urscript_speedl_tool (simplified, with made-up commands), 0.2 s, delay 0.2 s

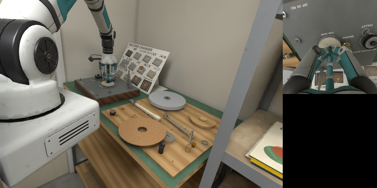R -177 337 954, 0 100 0, 44 0 90, 7, tips 0 -12 146, 11 -3 146, 7 10 145, -7 9 146, -11 -4 146. Base. Camera 436, 3 41 91, 100 -8 0

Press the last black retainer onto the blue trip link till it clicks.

speedl(in_tool([0.000, 0.000, 0.020, 0.00, 0.00, 0.00]), a=5)
rq_move(242)
set_thumb([0.000, 0.000, 0.000])
set_index([0.000, 0.000, 0.000])
set_middle([0.000, 0.000, 0.000])
set_ring([0.000, 0.000, 0.000])
set_little([0.000, 0.000, 0.000])
set_base([0.000, 0.000, 0.00])
